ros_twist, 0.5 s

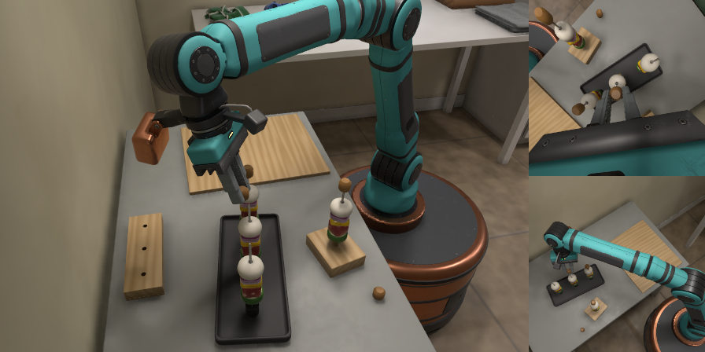R 488 632 214, -30 6 -95, 20 98 0, 21. Camera 397 1142 660, 8 -78 -63, -100 -9 0

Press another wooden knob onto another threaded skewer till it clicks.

twist: {linear: {x: -0.015, y: 0.001, z: -0.016}, angular: {x: 0.00, y: 0.00, z: 0.00}}
gripper: {position: 0.012}
